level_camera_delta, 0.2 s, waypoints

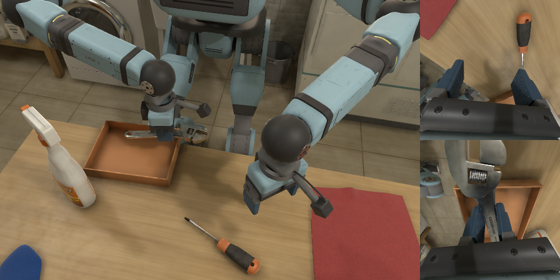R -110 649 562, 0 100 0, 0 0 -100, 22. L 120 588 346, 0 100 1, -88 1 -47, 79. Camera 748, 0 77 64, 100 0 0

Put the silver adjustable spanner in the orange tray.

R452507512500488500478 L475533469499481500496
